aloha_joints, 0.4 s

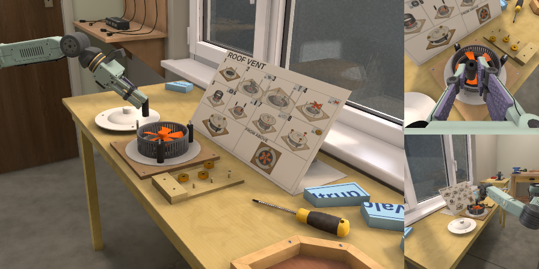R joints -89 93 75 127 74 48 5, 704 35 165, 58 -53 -62, -67 -74 0, 19. Torso joints 581. Base. Camera 264 -1075 568, 47 79 -40, 86 -50 1
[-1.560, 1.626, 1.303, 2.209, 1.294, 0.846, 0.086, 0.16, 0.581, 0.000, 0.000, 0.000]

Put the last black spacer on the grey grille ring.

[-1.634, 1.536, 1.304, 2.183, 1.219, 0.919, 0.279, 0.06, 0.581, 0.000, 0.000, 0.000]
